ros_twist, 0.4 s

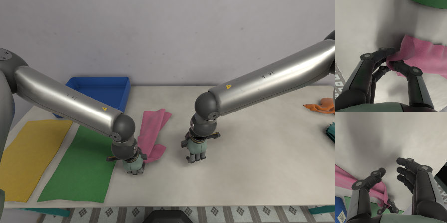R 405 -103 97, 9 2 -100, -94 -32 -10, 25, tips 0 -22 145, 23 21 146, 0 20 147, -23 21 146. L 368 133 47, 14 0 -99, 99 1 14, 0, tips 0 3 142, 23 1 142, 0 -15 148, -23 0 143. Base. Head 0 48. Camera 134 0 664, 67 0 -74, 0 -100 0

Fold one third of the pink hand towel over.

right_twist: {linear: {x: 0.036, y: -0.004, z: 0.031}, angular: {x: -0.01, y: 0.10, z: 0.21}}
right_gripper: {position: 0.035}
right_thumb: {thumb_x: 0.000, thumb_y: -0.009, thumb_z: 0.000}
right_index: {index_x: 0.000, index_y: 0.009, index_z: 0.000}
right_middle: {middle_x: 0.000, middle_y: 0.009, middle_z: 0.000}
right_ring: {ring_x: 0.000, ring_y: 0.010, ring_z: 0.000}
left_twist: {linear: {x: -0.012, y: 0.042, z: 0.006}, angular: {x: 0.00, y: 0.08, z: 0.00}}
left_gripper: {position: 0.000}
left_thumb: {thumb_x: 0.000, thumb_y: 0.000, thumb_z: 0.000}
left_index: {index_x: 0.000, index_y: 0.000, index_z: 0.000}
left_middle: {middle_x: 0.000, middle_y: 0.000, middle_z: 0.000}
left_ring: {ring_x: 0.000, ring_y: 0.000, ring_z: 0.000}
cmd_vel: {linear: {x: 0.000, y: 0.000}, angular: {z: 0.000}}
head: {pan: 0.00, tilt: 0.00}
